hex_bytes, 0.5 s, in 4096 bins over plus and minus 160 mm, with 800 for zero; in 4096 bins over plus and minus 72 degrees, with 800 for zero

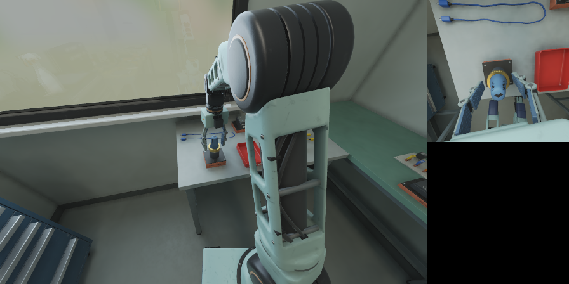R 4 460 486, -1 100 0, 93 0 36, 77. Camera 1438, 0 68 74, 100 0 0

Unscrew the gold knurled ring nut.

80180083C800800800AF3
